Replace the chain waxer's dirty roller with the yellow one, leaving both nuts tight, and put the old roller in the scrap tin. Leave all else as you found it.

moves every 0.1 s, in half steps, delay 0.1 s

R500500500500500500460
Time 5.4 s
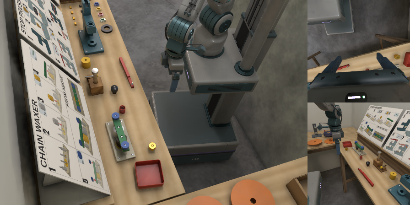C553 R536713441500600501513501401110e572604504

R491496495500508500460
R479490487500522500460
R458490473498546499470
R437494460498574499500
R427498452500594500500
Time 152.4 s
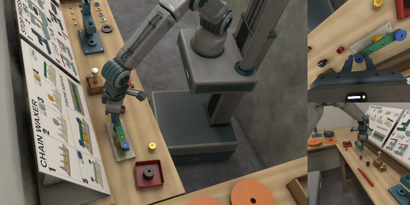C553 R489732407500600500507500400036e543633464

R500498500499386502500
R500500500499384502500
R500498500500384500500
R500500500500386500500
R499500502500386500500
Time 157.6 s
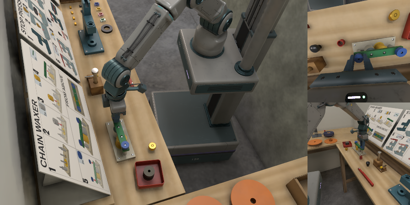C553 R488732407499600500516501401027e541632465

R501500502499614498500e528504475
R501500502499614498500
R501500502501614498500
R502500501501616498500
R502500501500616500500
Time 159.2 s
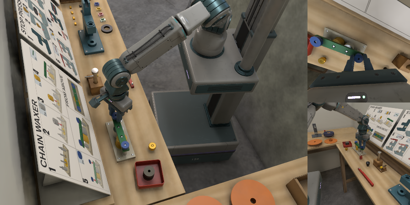C553 R488732407499600500426499568027e557638450

hold
hold
R502500501498492499500
R500500500498454499500
R499500502499412502500
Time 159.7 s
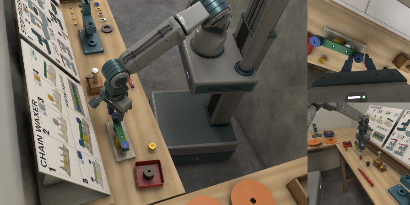C553 R488732407500600500425500566037e557638450

R499500502499390502500
R502500501500386500500
R500498500500386500500
R500498500499386502500
R500498500499384502500
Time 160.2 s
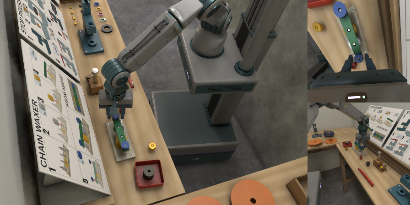C553 R488732407500600500404500471037e550634457

R500498500500384500500
R498500499500386500500
R500500500500386500500
R499500502499386502500
R499500502499386502500
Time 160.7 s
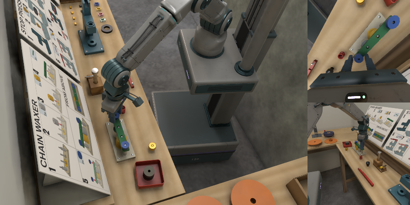C553 R488732407500600500466500406037e545633461

R500500500500386500500
R500498500500384500500
R500500500500384500500
R500500500500386500500
R500500500500386500500
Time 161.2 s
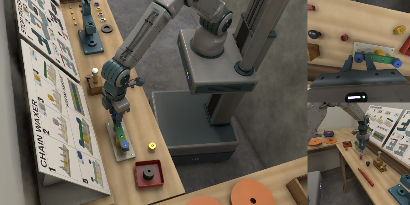C553 R489732407500600500571500430037e537633468

R500500500499386502500
R501500502499386502500
R502500501500386500500
R500500500500384500500
R498500499499384502500
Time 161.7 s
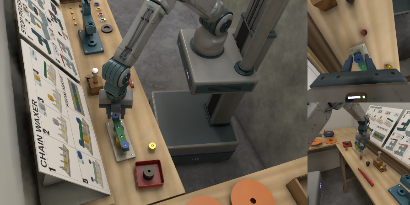C553 R489732407500600500599500515037e532634473

R500500500499386502500
R502500501500386500500
R499500502500386500500
R499500502499384502500
R500500500499384502500
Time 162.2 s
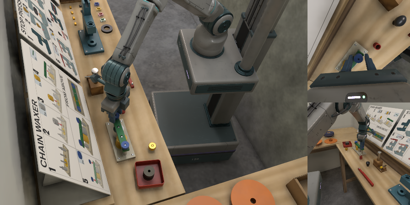C553 R489732407500600500537500593037e525637478

R500500500500386500500
R498500499500386500500
R500500500500386500500
R502500501499386502500
R499500502499392502500
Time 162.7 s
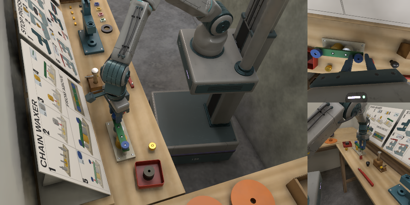C553 R489732406500600500431500573037e517642484

R499500502500430500500
hold
hold
hold
R500500500500500500463
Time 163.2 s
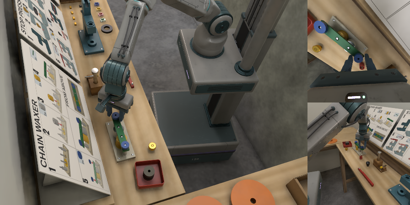C553 R489732407500600500408500539037e515643485

hold
hold
hold
R499500502500508500500
R499500502500546500500
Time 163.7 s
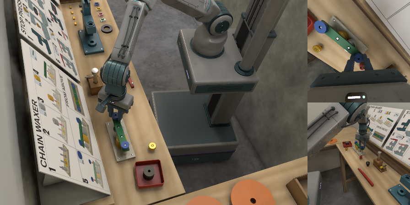C553 R489732406500600500409500541025e516643485

R500500500500588500500
R500500500500610500500
R500500500500616500500
R499500502500616500500
R499500502500616500500
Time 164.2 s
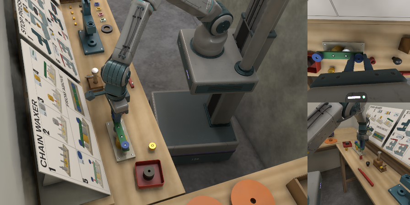C553 R489732406500600500477500597025e522639481

R499500502501614498500
R499500502501614498500
R499500502500614500500
R499500502500616500500
R499500502500616500500
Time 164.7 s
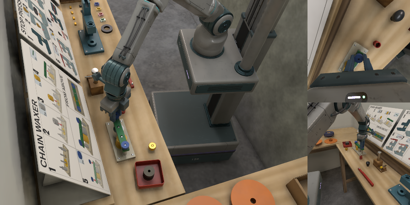C553 R489732406500600500572500570025e528635476

R499500502501616498500
R499500502501614498500
R499500502501614498500
R501500502501614498500
R501500502501616498500
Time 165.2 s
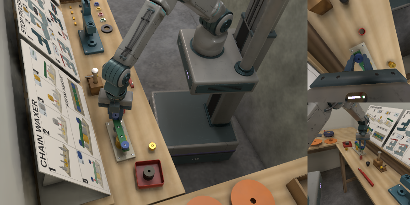C553 R489732406500600500597500474025e535633471

R501500502501616498500
R501500502501614498500
R501500502501614498500
R501500502499616498500
R501500502499616498500e527500475
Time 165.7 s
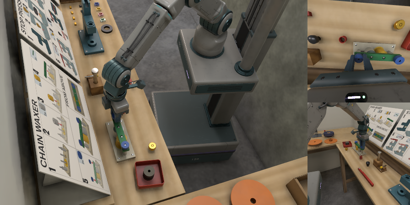C553 R488732407499600500537501407025e540633466

R501500502499614498500
R501500502501614498500
R501500502501614498500
R501500502501614498500
R501500502501616498500
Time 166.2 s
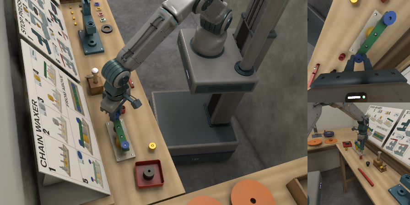C553 R488732407500600500431500428025e548633459

R501500502501616498500
R501500502501614498500
R501500502501614498500
R501500502501616498500
R501500502501616498500
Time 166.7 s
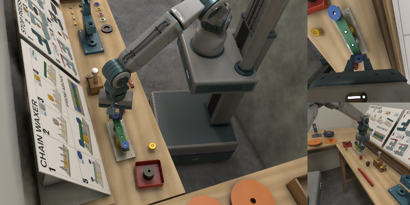C553 R488732407499600500403499523025e554636453

R501500502499606498500
R499500502499568498500
R499500502501528498500
hold
hold
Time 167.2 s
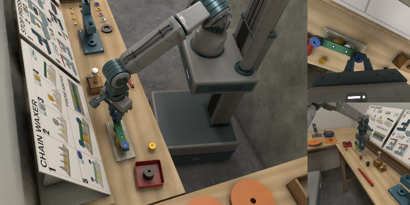C553 R488732407499600500427499568025e557637450

R499500502501498498511
hold
hold
hold
R502500499500492500500
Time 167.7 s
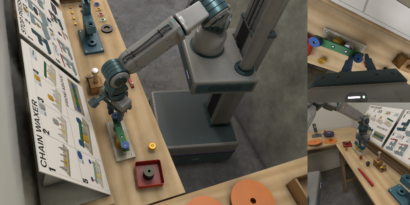C553 R488732407500600501427500568036e556638450

R502500501500456500500
R500500500499416502500
R498500501499394502500
R500500500500390500500
R500498500500392500500
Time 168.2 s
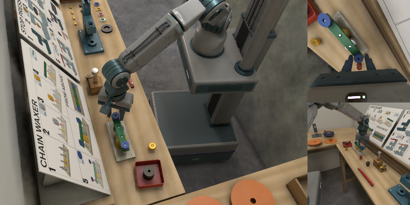C553 R488732407500600501400500505036e552635454

R500498500500392500500
R502500501500390500500
R500500500498390499500
R500498500498392499500
R499498502499392502500
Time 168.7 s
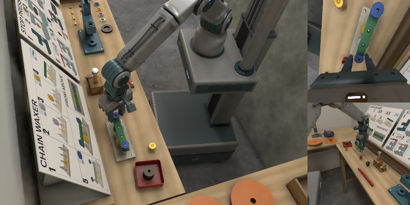C553 R488732407500600500433500426036e548633459

R500500500499390502500
R500500500500390500500
R500500500500392500500
R500500500500392500500
R500500500499390502500
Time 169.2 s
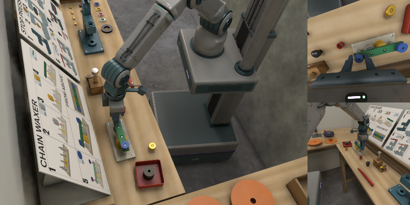C553 R489732407500600500524500403036e542633464

R499500502499390502500e483500516
R502500501500392500500
R500498500500392500500
R498500499499390502500
R499500502499390502500
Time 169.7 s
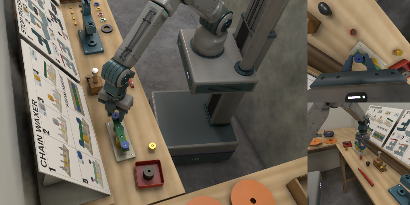C553 R488732407500600500597500476036e535633470

R502500501502392501500
R500500500502392501500
R500500500500390500500
R499500502500390500500
R499500502499392502500
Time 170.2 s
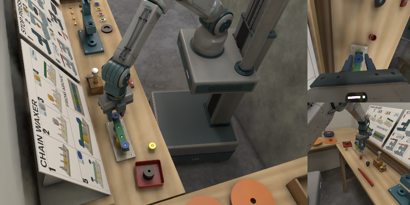C553 R489732407500600500580500560036e530635474

R500500500499392502500
R500500500500390500500
R500500500500390500500
R500500500500392500500
R502500501500392500500
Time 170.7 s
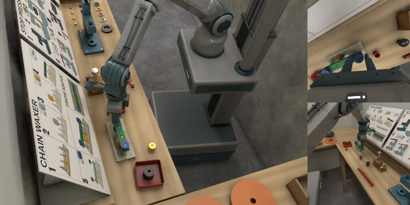C553 R489732407500600500484500599036e522638480

R500500500500390500500
R500500500500398500500
R500500500500434500500
hold
R500500500
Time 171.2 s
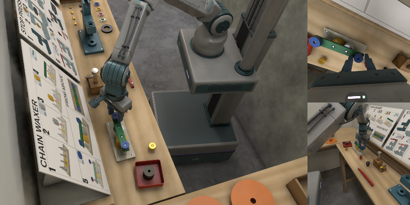C553 R489732407500600500425500566036e518641483

hold
R500498500500500500464
hold
hold
R499500502
R499500502500508500500
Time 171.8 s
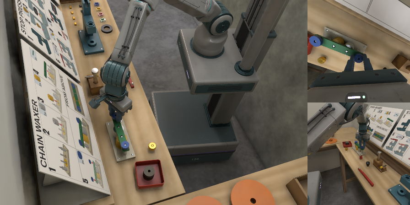C553 R489732406500600500425500566025e518641483

R499500502500546500500
R499500502500588500500
R499500502500612500500
R499500502500616500500
R499500502500616500500
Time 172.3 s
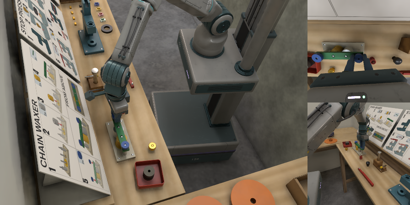C553 R489732406500600500478500598025e523638480

R499500502500614500500
R499500502500614500500
R499500502500614500500
R499500502500616500500
R499500502498616499500
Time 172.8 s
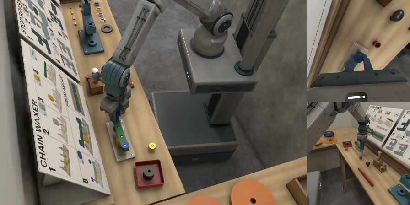C553 R489732406500600500572500569025e529635475

R499500502500614500500
R499500502500614500500
R501500502501616498500
R501500502501616498500
R501500502501614498500
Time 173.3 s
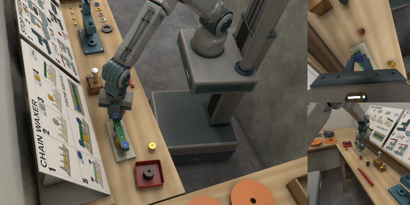C553 R489732407500600500596500473025e536633469

R501500502501614498500
R501500502499614498500
R501500502499614498500
R501500502499614498500
R501500502499616498500
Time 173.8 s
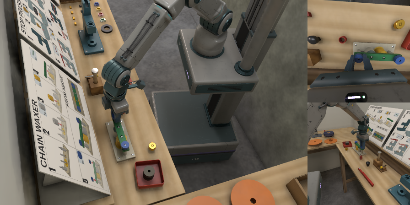C553 R488732407500600500526500404025e542633464

R501500502499616498500
R501500502501614498500
R501500502501614498500
R501500502501614498500
R501500502501614498500
